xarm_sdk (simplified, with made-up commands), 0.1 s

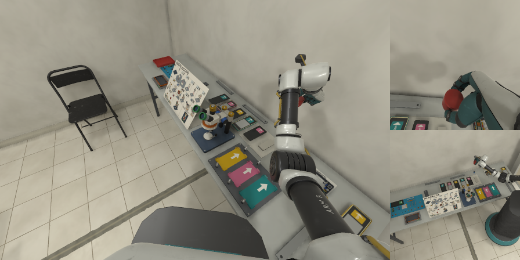R 648 -414 305, 33 8 -94, 28 -96 2, 40, tips 15 18 124, 23 73 125, 7 74 125, -10 42 56, -22 42 51. Base. Camera 78 4 723, 64 7 -77, 10 -99 0
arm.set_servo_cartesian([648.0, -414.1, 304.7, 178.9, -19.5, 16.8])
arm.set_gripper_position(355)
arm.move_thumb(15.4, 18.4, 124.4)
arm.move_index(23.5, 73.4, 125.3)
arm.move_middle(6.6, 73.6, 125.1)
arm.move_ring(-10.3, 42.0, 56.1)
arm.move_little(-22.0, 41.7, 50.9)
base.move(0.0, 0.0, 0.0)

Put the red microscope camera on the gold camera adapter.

arm.set_servo_cartesian([677.4, -386.5, 323.9, 179.0, -19.4, 21.2])
arm.set_gripper_position(225)
arm.move_thumb(16.2, 28.0, 123.0)
arm.move_index(22.8, 68.1, 124.4)
arm.move_middle(6.6, 69.3, 124.3)
arm.move_ring(-10.5, 42.2, 56.0)
arm.move_little(-21.5, 41.9, 51.3)
base.move(-0.1, -0.2, 0.0)
